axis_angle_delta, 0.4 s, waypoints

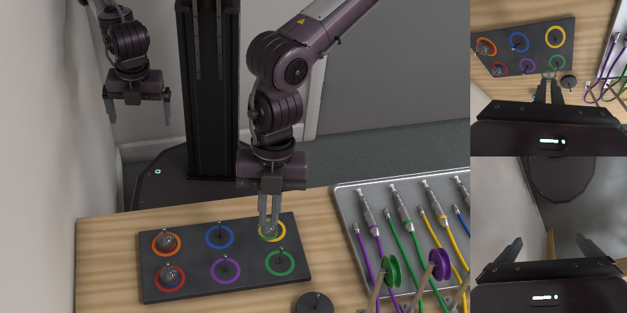R 284 -118 41, 0 0 -100, 0 100 0, 110. L 607 162 135, 26 0 -97, 0 100 0, 9. Camera 1213 136 947, -67 -3 -74, -5 100 0

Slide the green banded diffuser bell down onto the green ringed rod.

right position: 0.0 0.0 0.0; rotation: 0.20 -0.98 0.01 0.1
left position: 1.2 2.6 -1.9; rotation: 0.75 -0.66 -0.07 0.2; gripper: 0.7
